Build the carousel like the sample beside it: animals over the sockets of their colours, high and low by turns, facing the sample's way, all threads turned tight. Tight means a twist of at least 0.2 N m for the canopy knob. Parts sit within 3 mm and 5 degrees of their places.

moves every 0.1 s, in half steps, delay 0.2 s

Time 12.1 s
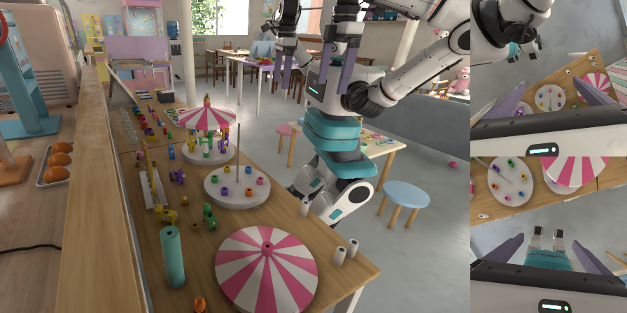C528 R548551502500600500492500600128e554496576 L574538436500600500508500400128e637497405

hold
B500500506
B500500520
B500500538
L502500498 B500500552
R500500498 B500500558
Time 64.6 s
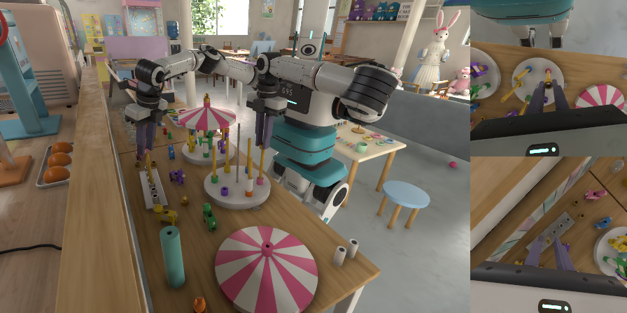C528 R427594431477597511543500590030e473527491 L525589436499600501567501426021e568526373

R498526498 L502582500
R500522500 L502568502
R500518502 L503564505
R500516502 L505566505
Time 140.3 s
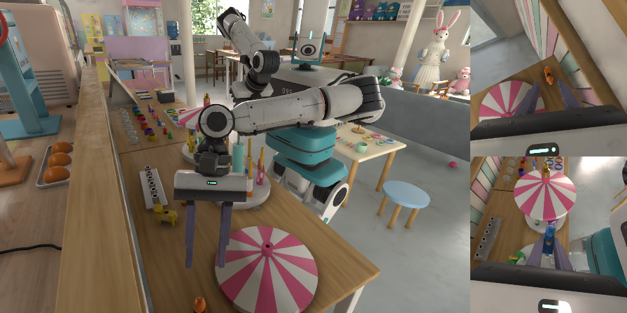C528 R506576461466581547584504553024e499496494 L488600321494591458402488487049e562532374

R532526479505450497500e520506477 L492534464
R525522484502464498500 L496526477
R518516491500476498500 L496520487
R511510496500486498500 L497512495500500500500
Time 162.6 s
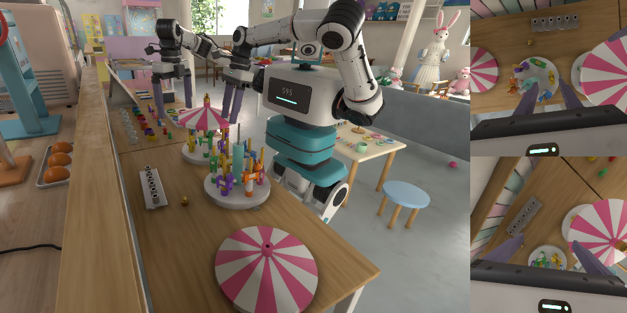C528 R448569464500600500553500585128e464519535 L496567451483598491453500588053e563496404

L523478411501498494500
L527498399503498494500
L529518389503496494500
L529534387501496494500e547530437
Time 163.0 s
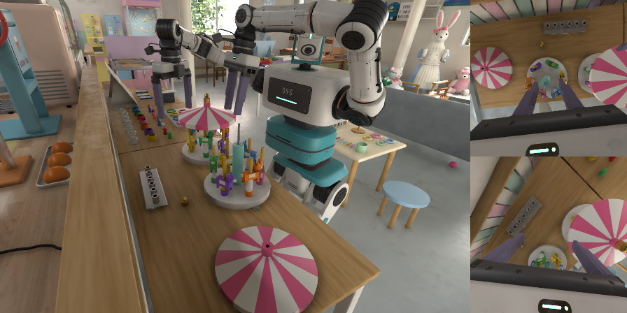C528 R448569464500600500553500585128e464519535 L501559434486599492451500587053e572498392

L529544389501496492500e544534442
L526550393503496492500e541538446
L526556395503496494500
L527558397503496494500
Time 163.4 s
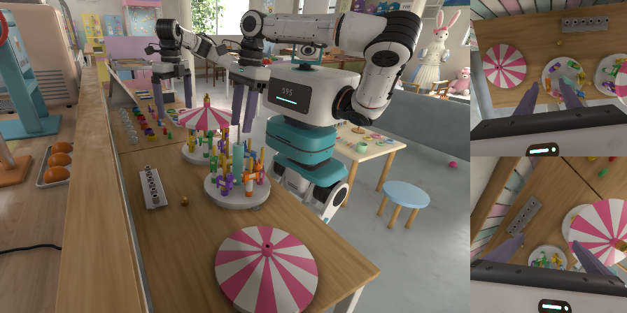C528 R448569464500600500553500585128e464519535 L507567410490599495448500586053e582506379

L527560397503496494500
L525560397501496494500
L525562399501496494500
L525564401503496494500
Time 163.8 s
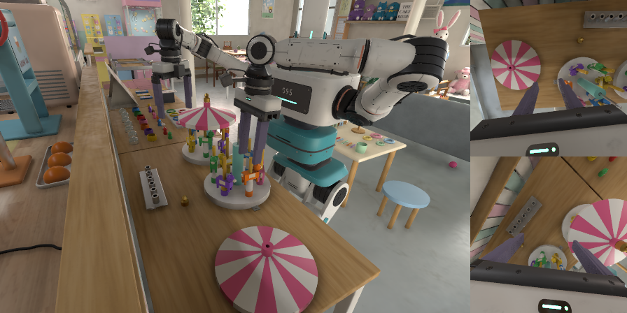C528 R448569464500600500553500585128e464519535 L513580387495600498446499584053e590516369

L525566401503496496500e522538479
L524568405501498496500e519534483
L523570411e513536484
L518568428500498498500
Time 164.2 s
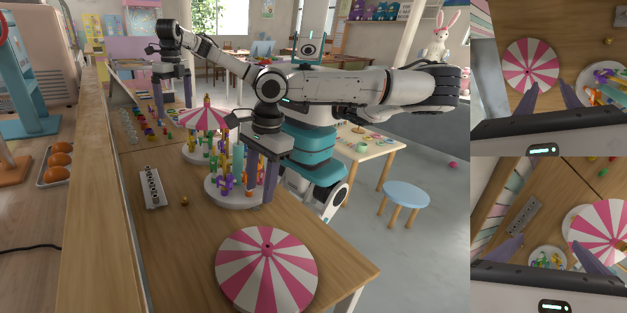C528 R448570464500600500553500585128e464519535 L518594365499600500444499583053e595525364

L513558449
L505540470
L502524486
L501514496
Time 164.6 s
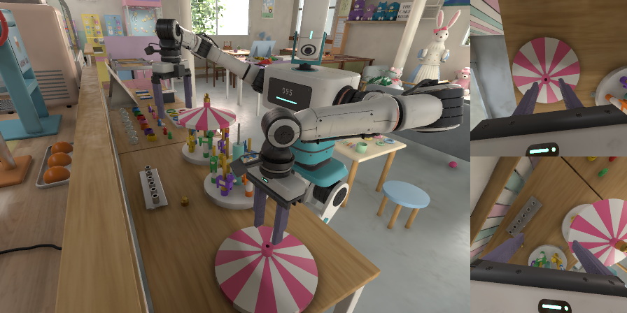C528 R448569464500600500553500585128e464519535 L522608351500600501443500582053e596531362

hold
hold
hold
hold
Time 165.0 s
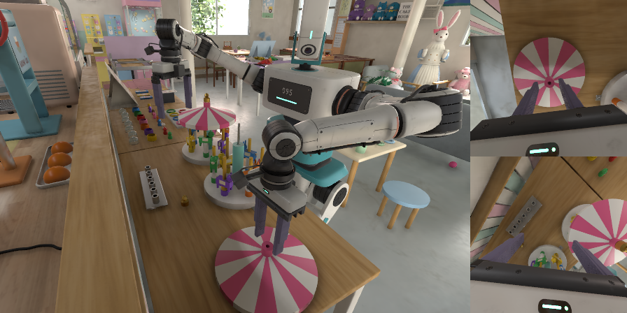C528 R448569464500600500553500585128e464519535 L522610350500600500443500582053e596532362

hold
L500510500
L500520500
L500532498
L500536498
L502530500
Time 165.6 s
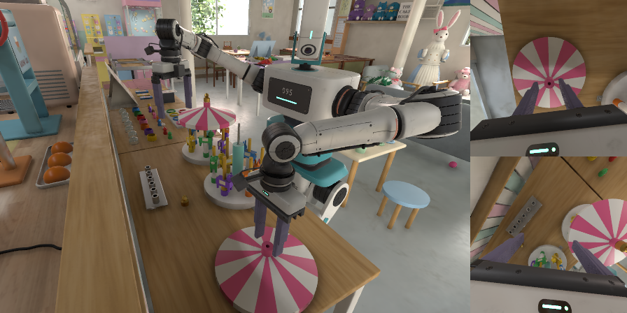C528 R448569464500600500553500585128e464519535 L522613350500600500443500582053e595534361

L500518500
L500508500
hold
hold
